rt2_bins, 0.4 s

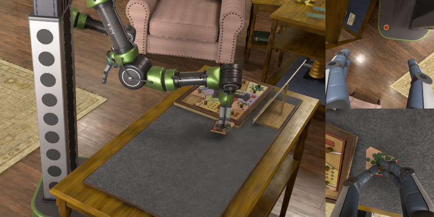R 571 -275 862, 1 0 -100, -2 -100 0, 3, tips 0 -11 145, 12 9 147, -12 9 147. L 128 220 739, 16 0 -99, -99 0 -16, 126, tips 0 75 145, 12 -74 147, -12 -74 147. Base. Camera 345 -1796 1826, 0 85 -52, 100 4 6

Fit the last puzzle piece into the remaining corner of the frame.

0 99 191 133 127 131 111 255 128 128 128 128 128 128 128 128 128 128 128 128 128 128 128 0 128 128 128 128 128 128 128 128 128 128 128 128
